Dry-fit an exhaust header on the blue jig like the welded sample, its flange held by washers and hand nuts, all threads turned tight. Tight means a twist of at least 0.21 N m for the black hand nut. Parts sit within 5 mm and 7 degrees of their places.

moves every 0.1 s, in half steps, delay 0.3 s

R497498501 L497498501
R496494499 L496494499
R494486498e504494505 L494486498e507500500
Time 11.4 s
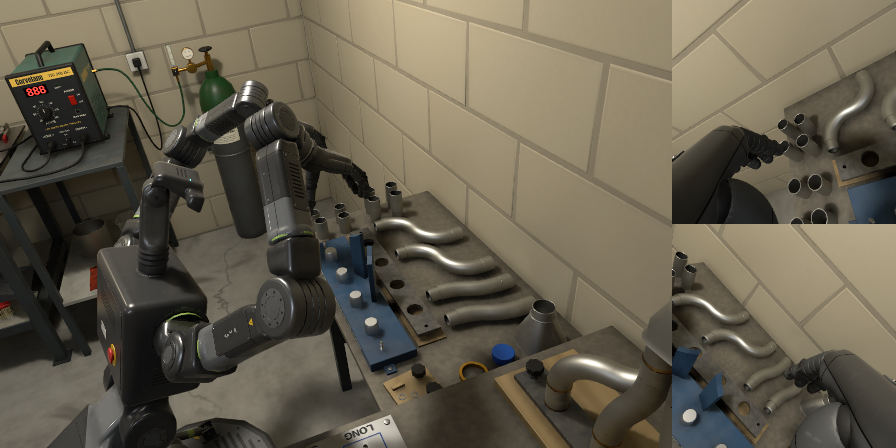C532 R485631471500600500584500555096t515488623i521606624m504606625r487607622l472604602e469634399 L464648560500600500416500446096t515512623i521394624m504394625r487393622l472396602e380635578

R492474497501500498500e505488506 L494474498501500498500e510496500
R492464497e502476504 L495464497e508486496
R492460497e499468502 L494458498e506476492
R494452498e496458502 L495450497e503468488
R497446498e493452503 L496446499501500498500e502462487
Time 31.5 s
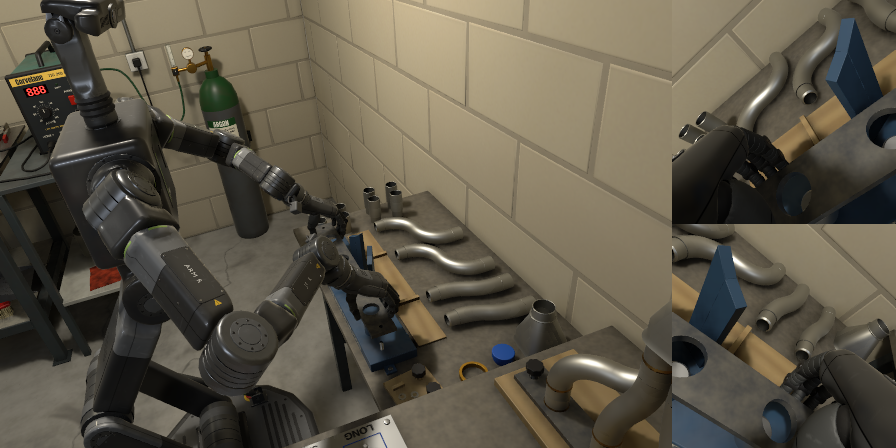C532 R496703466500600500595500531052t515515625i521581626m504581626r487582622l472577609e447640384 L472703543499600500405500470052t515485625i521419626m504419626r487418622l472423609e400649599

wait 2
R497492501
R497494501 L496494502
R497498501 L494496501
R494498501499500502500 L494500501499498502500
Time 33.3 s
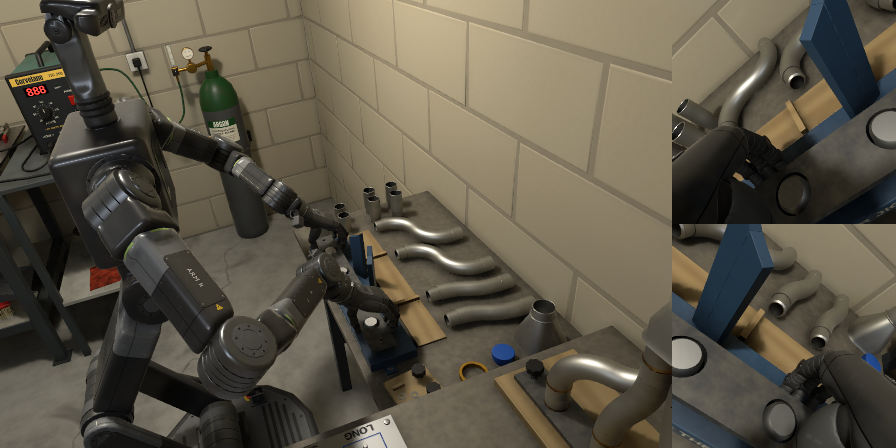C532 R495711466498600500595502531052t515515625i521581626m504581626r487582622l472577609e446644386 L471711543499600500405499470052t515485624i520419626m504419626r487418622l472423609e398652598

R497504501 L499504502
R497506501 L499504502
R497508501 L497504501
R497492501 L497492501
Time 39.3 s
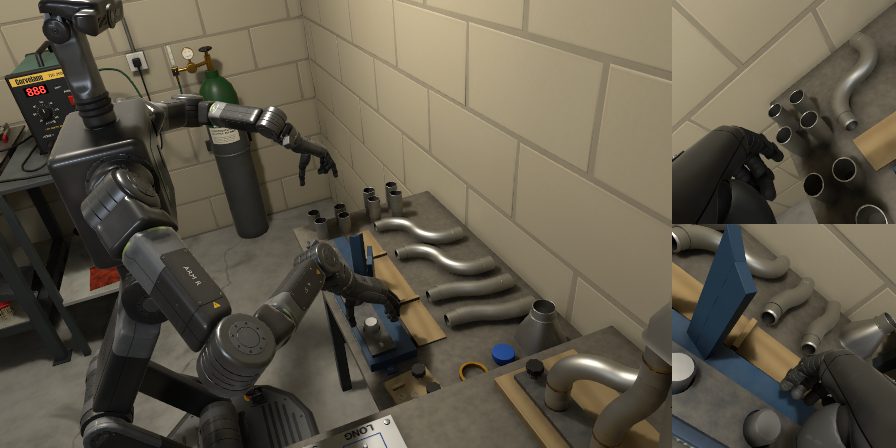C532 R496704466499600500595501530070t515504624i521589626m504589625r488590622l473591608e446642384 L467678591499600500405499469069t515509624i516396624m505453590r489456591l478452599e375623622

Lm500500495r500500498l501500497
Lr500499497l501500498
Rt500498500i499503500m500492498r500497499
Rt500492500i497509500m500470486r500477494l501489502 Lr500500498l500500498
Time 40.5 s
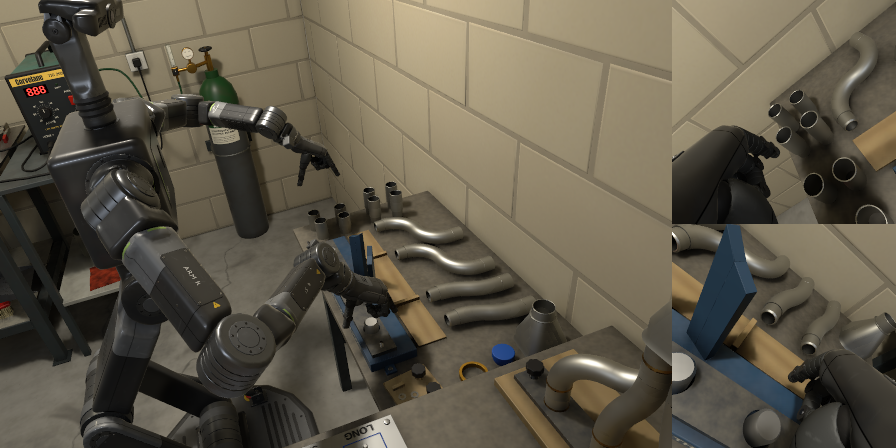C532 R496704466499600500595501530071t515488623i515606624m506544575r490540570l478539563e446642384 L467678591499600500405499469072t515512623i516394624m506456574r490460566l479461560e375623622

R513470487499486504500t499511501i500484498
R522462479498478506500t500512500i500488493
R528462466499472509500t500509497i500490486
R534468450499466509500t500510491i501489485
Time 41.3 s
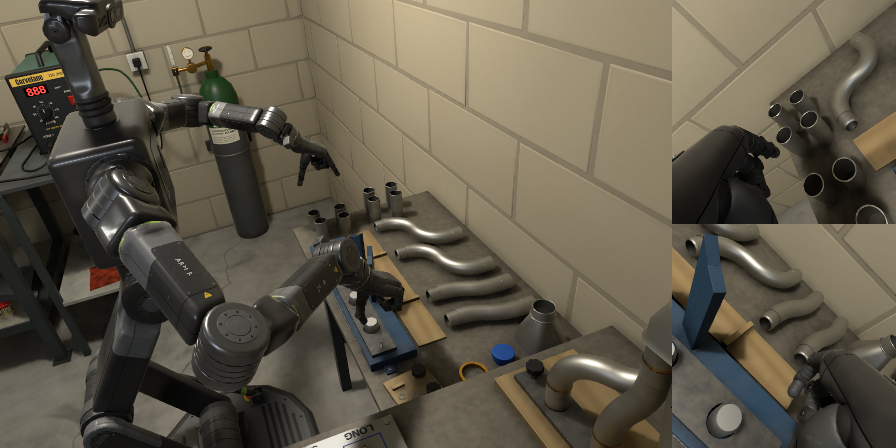C532 R503696456492600497583508555034t516511616i516576609m506544575r490540566l479539559e447629377 L467678591499600500405499469072t515512623i516394624m506456574r490460566l479461560e375623622

R515536411504460498500t501511499i500495500
R508550411505460496500t501510500i500496500
R503558415506464492500t500499500i501496499m500500499r500500499
R497558430507472490500t500495500i500499500
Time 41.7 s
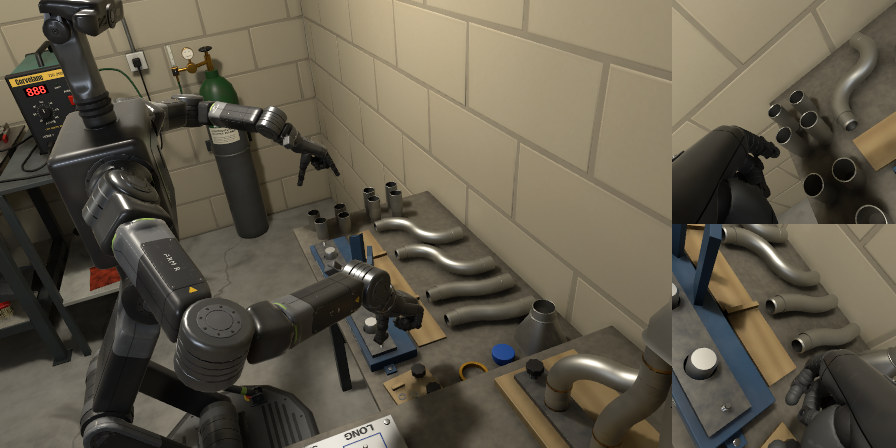C532 R508700439491600495565509575017t517523606i517567608m506543575r490540566l479539559e444623373 L467678591499600500405499469072t515512623i516394624m506456574r490460566l479461560e375623622

R495554443507480490500t500499500i500499500
R494546462505486493500t501503500
R494536477502490494500t500504500m500500501
R496518492t500503499i500497499
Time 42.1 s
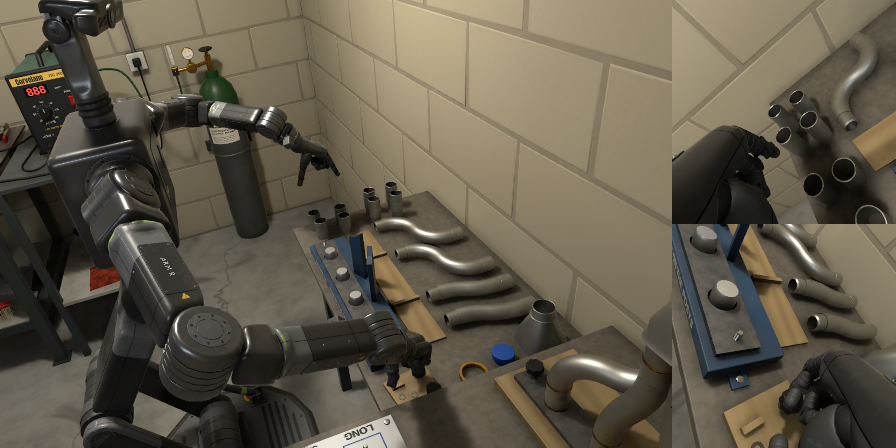C532 R508711424497600499550502587016t517523607i518565607m506543574r490540566l479539559e440626371 L467678591499600500405499469072t515512623i516394624m506456574r490460566l479461560e375623622

Rt501510496i502490496m500500498r500500498l500501498
R499498502t500502500i500500501m500501500r500500501l500501500
Ri500503501r500500501l500500501
Rm500500501
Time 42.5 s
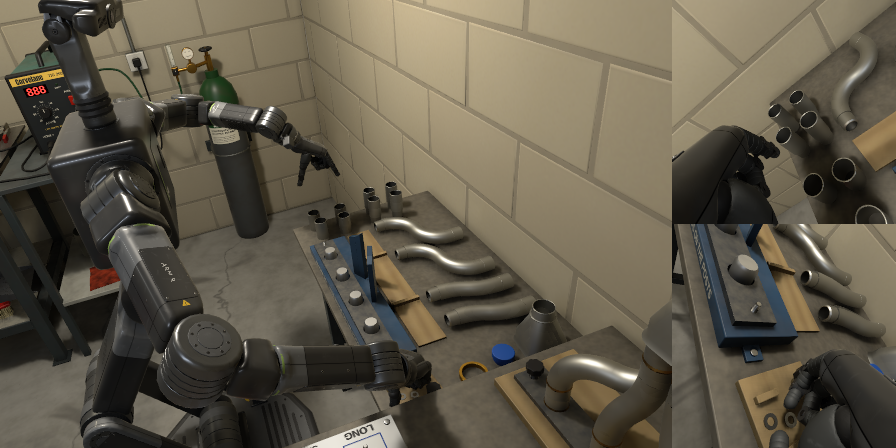C532 R508716421500600500546500589008t517529606i518561607m506543574r490540565l479539559e439629371 L467678591499600500405499469072t515512623i516394624m506456574r490460566l479461560e375623622

R499506502500502500500
R498518503500506500500e504504505
R498526503500508500500e507508507
R499524502500506500500
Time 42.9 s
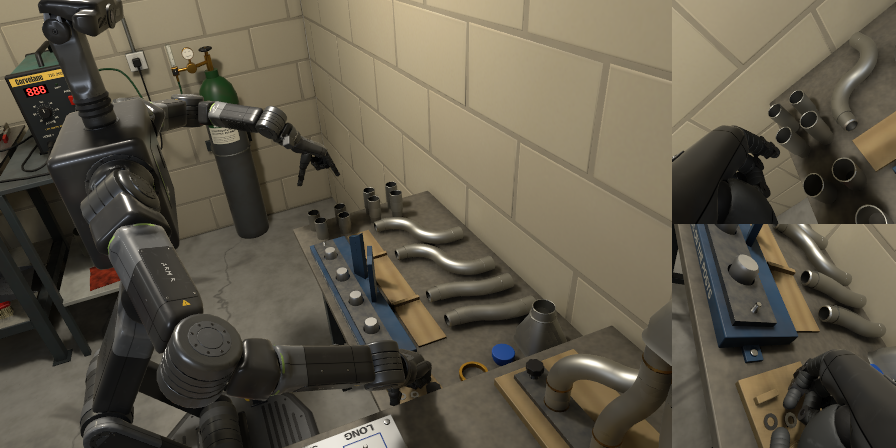C532 R508717421500600500546500589009t517530606i518564608m506544574r490540566l478539560e439629372 L467678591499600500405499469072t515512623i516394624m506456574r490460566l479461560e375623622

R499516502500504500500
R497506501i499500500
R497504501
Ri499500501
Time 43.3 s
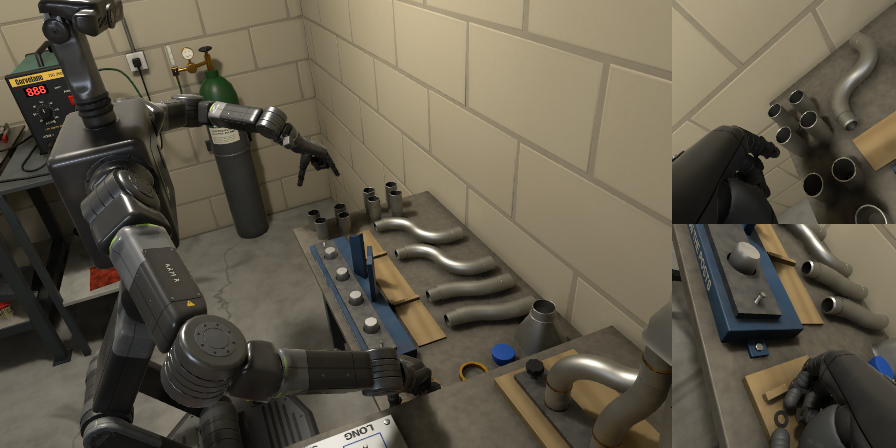C532 R508721421500600500550500587009t517529606i518564607m506543574r490540566l478539560e440630373 L467678591499600500405499469072t515512623i516394624m506456574r490460566l479461560e375624622

hold
hold
hold
Rt500502500i500498500
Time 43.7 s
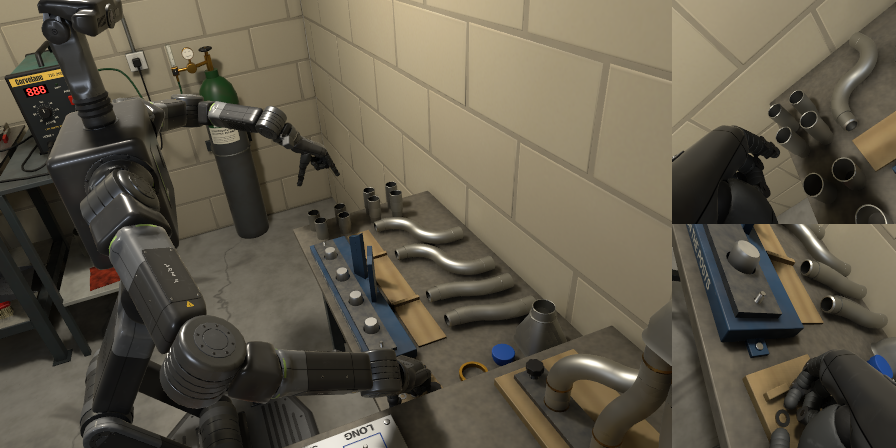C532 R508721421500600500550500586009t517529606i518564608m506543574r490540566l478539560e440630373 L467678591499600500405499469072t515512623i516394624m506456574r490460566l479461560e375623622

Rt500505500i500495500
hold
Rt500504500i501495500
Ri501495500
R497498501500500500500t500501500i500497500
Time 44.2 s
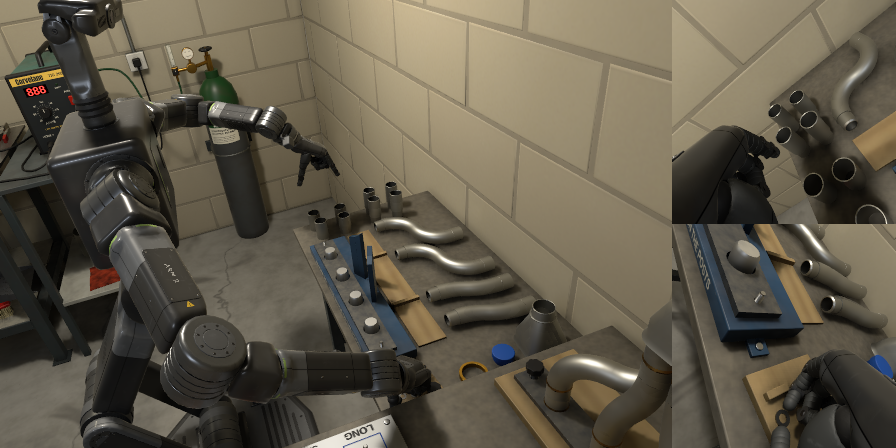C532 R508722421500600500550500586004t517533607i518561608m506543574r490540566l478539560e440631373 L467678591499600500405499469072t515512623i516394624m506456574r490460566l479461560e375623622

Rt500499499i500498499r500500499l501500499
R498500499t501501497i501497497m500500497r500500497l501500497
hold
R500500500t501504499i501496499m500500497r500500497l501500497
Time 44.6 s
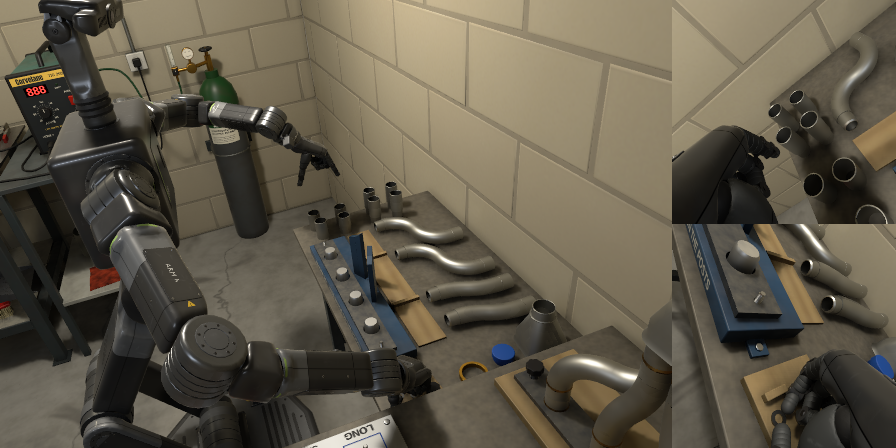C532 R508722422500600500550500586002t517534607i518558608m506543574r490540566l478539560e440630373 L467678591499600500405499469072t515512623i516394624m506456574r490460566l479461560e375623622

R499500502t500503500m500500497r500500497l501500497
R499500502t500502500i500498500m500500497r500500497
Rt500502500i500498500m500500497r500500497l500500498
R500498500m500500497r500500497l500501498
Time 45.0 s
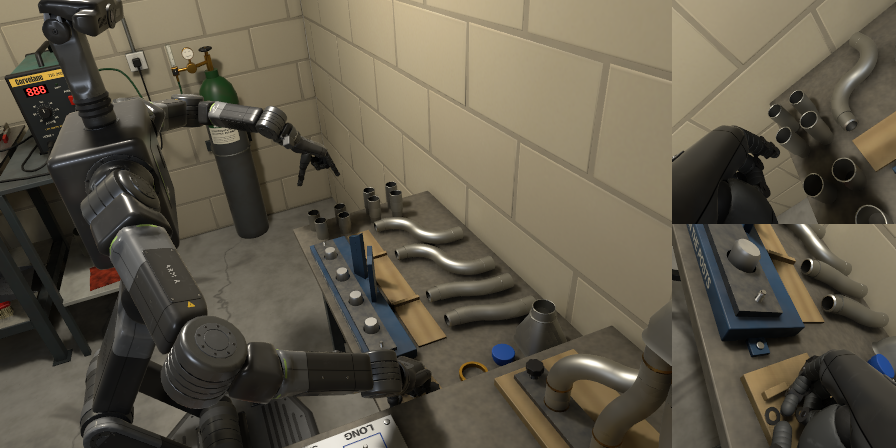C532 R508722421500600500550500586000t518536605i519554606m506543570r490540563l479539556e440631373 L467678591499600500405499469072t515512623i516394624m506456574r490460566l479461560e375623622

Rt500502500m500500497r500501498
Ri500499500m500501498r500501498l500501499
Rt500502499i500498500m500501498r500501499l500501499
Rr500501499l500501499
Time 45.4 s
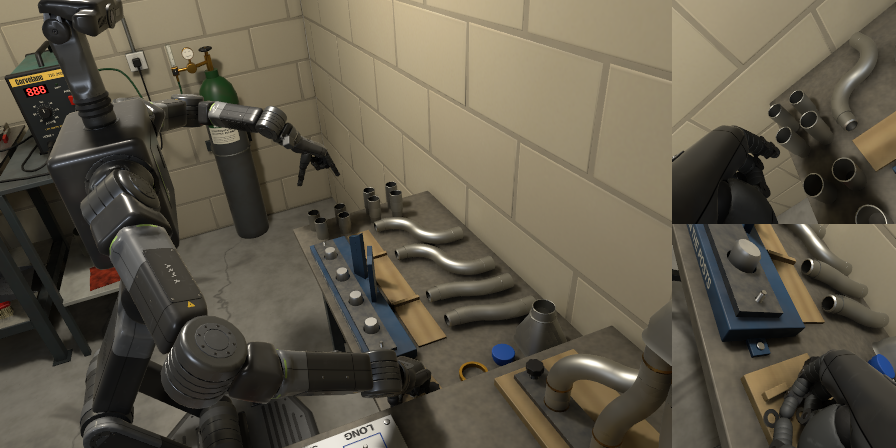C532 R508722421500600500550500586000t518538605i519552606m506543566r490540559l479540553e440631373 L467678591499600500405499469072t515512623i516394624m506456574r490460566l479461560e375623622

R499490502501500498500t500501500i500499500m500501500l500501500
R499472502504500498500t499497501i499505501m500499503r500500502l500500502
R498456506508498496500t499496501i499507501m500499507r500499504l501498505
R500450514516496491500t499490502i498513501m500499505r500498505l500499504
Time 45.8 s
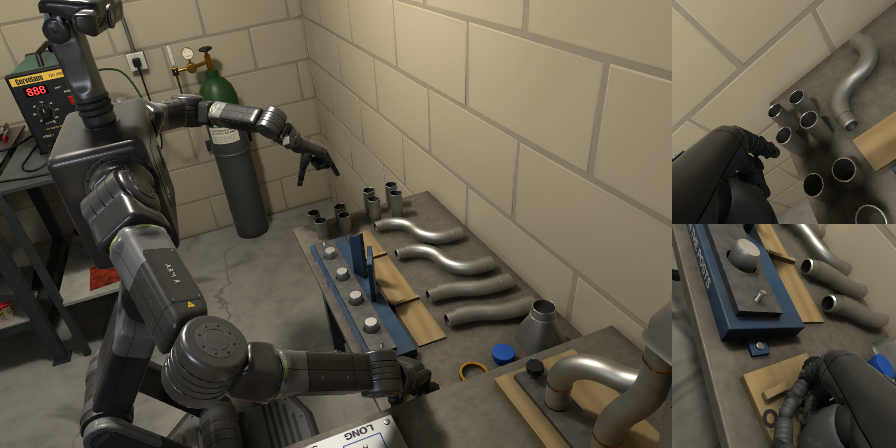C532 R508721421500600500550500586000t518539605i519551606m506545564r490541558l478541552e440631373 L467678591499600500405499469072t515512623i516394624m506456574r490460566l479461560e375623622

R500450524523494487500t499486501i498516500r500498504
R501458530526494486500t499483501i498518500m500500502r500500502l500500502
R503472531522496489500t497485505i497518506m500500504r500500502
R504494527516496491500t497484511i498514511l500500502
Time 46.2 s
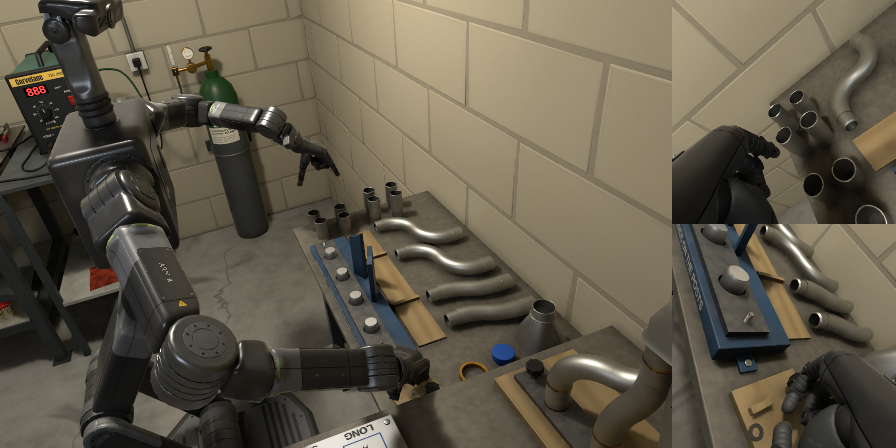C532 R508713424506599510548488587009t517530607i518564607m507543570r490539563l478540557e437628370 L467678591499600500405499469072t515512623i516394624m506456574r490460566l479461560e375623622

R501508520511498495500t498489510r500500502
Rt499493506i500505506l500500501
R501500503501500498500t500497502r500501501l501499501
hold
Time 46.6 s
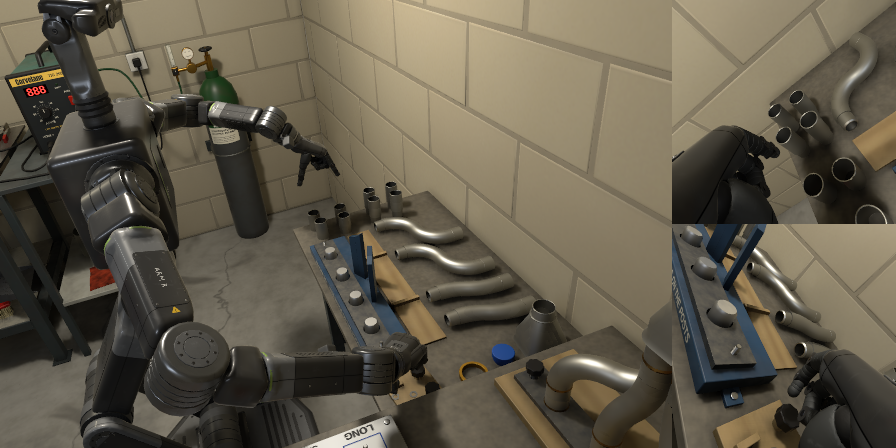C532 R509710430511597522544475586038t514510616i515584617m506543574r490539565l478540559e435631370 L467678591499600500405499469072t515512623i516394624m506456574r490460566l479461560e375623622

Rt501499500
R497500501t501500500
R496510499
R494520501
R494524501
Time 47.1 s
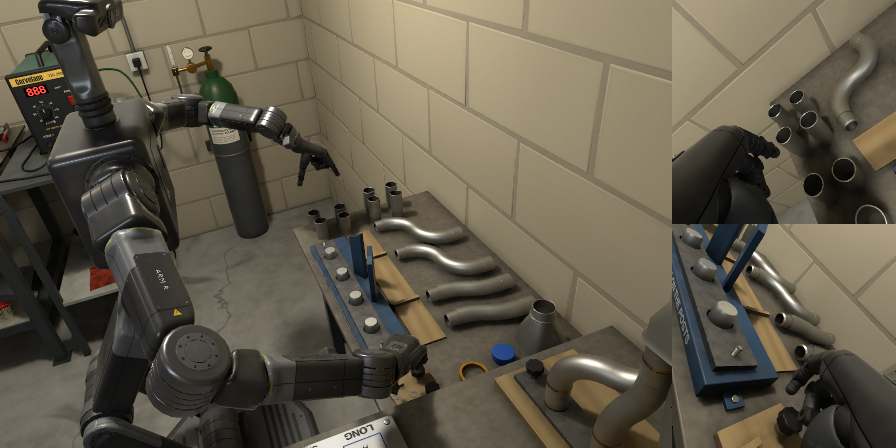C532 R509711430512597523544474586043t515507618i515586619m506543574r491540566l479539560e434632370 L467678591499600500405499469072t515512623i516394624m506456574r490460566l479461560e375623622

R498522499
R502516501
R507506505
R511500505
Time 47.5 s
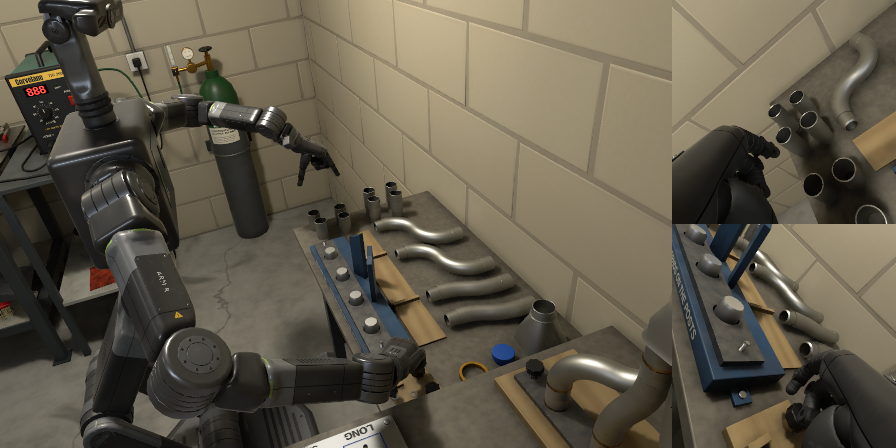C532 R508714430512597523544474586042t515508618i515586619m506543574r491540566l479539560e434635371 L467678591499600500405499469072t515512623i516394624m506456574r490460566l479461560e375623622

R513502506
R514502507
R511502505t499499501
R508502503
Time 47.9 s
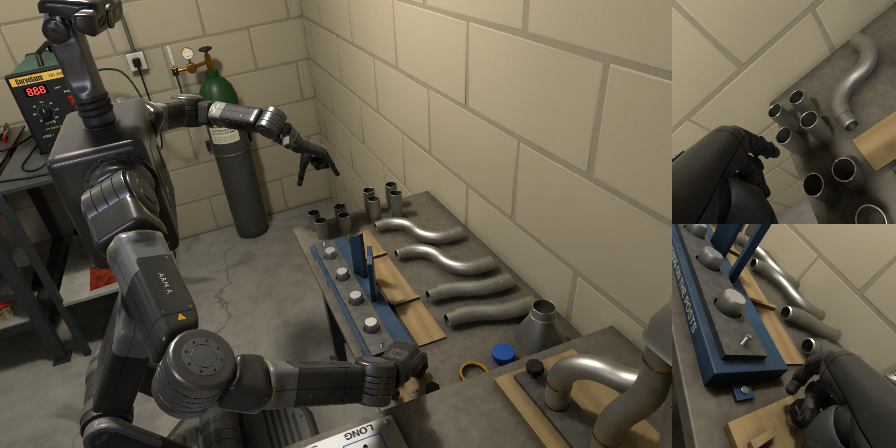C532 R510716431512597523544475586042t515508618i515586619m506543574r491540566l479539560e435636373 L467678591499600500405499469072t515512623i516394624m506456574r490460566l479461560e375623622

Rt499498501
hold
hold
R497482501t499497500e501484491
